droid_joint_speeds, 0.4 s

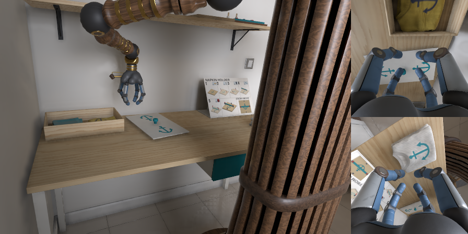R joints 95 84 -104 122 85 -78 -83, 465 -488 258, 0 14 -99, -35 93 13, 41, tips 0 -30 179, 30 0 179, 0 30 179, -29 0 179. L joints 55 78 -105 90 77 -74 -94, 709 365 158, 2 0 -100, 67 74 1, 57, tips 0 37 179, 39 0 178, 0 -39 179, -39 0 178. Torso joints 505. Base. Camera -528 668 498, 85 -41 -32, -41 -91 7

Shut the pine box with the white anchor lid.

[0.00, 0.00, 0.00, 0.00, 0.00, 0.00, 0.00, 0.79, 0.000, 0.000, 0.000, 0.000, 0.000, 0.000, 0.000, 0.000, 0.000, 0.000, 0.000, 0.000, -0.18, -0.04, -0.05, 0.11, -0.08, -0.01, 0.32, 0.71, 0.000, 0.008, 0.005, 0.003, 0.000, 0.005, 0.000, -0.008, 0.005, -0.007, 0.000, 0.005, 0.002, 0.000, 0.000, 0.000]
